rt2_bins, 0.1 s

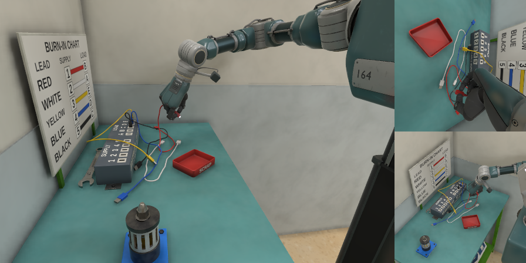R 449 -400 934, -6 -54 -84, 66 61 -43, 2, tips 17 34 106, 18 57 109, 7 45 63, -10 42 56, -22 42 51. Base. Camera 516 368 1194, -17 -91 -39, -98 17 4

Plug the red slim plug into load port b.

0 144 128 128 120 120 120 255 128 128 128 128 128 128 128 128 128 128 128 128 128 128 128 128 128 128
